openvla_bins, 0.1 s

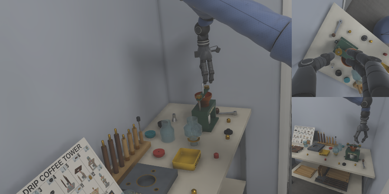R 318 -98 1730, 14 92 36, 8 35 -93, 33, tips 0 -29 177, 15 27 178, -15 28 178. Base. Camera 1620, -13 -92 -37

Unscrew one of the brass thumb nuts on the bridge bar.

129 134 131 129 129 128 56 128 128 128 128 128 128 128 128 128 128 128 128
